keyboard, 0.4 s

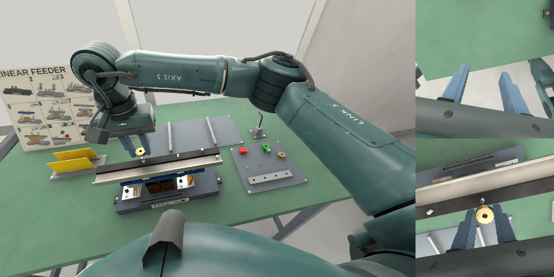R -172 307 264, 1 100 0, -98 1 -20, 26. L -463 255 133, -1 100 1, 97 1 -25, 45. Base. Head -11 45. Camera 488, 0 71 71, 100 0 0

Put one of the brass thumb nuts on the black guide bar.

R> d1 f4 s7 q1 x11
